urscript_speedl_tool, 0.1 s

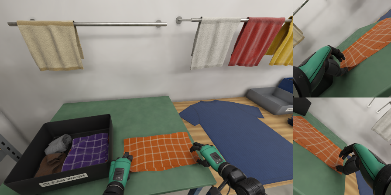R 240 546 325, -19 84 51, -30 -55 78, 28, tips 15 24 125, 24 67 125, 7 67 125, -10 40 66, -21 39 60. L -80 546 273, 3 84 55, -5 55 -83, 28, tips 15 -24 126, 23 -67 125, 7 -68 125, -10 -40 66, -21 -39 59. Base. Head -9 31. Camera 1434, 0 55 84, 100 0 0

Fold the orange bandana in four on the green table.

speedl(in_tool([0.000, 0.000, 0.000, 0.00, 0.00, 0.00]), a=5) # right
rq_move(185) # right
set_thumb([0.000, 0.000, 0.000]) # right
set_index([0.000, 0.000, 0.000]) # right
set_middle([0.000, 0.000, 0.000]) # right
set_ring([0.000, 0.000, 0.000]) # right
set_little([0.000, 0.000, 0.000]) # right
speedl(in_tool([0.000, 0.000, 0.000, 0.00, 0.00, 0.00]), a=5) # left
rq_move(185) # left
set_thumb([0.000, 0.000, 0.000]) # left
set_index([0.000, 0.000, 0.000]) # left
set_middle([0.000, 0.000, 0.000]) # left
set_ring([0.000, 0.000, 0.000]) # left
set_little([0.000, 0.000, 0.000]) # left
set_base([0.000, 0.000, 0.00])
set_head([0.00, 0.00])
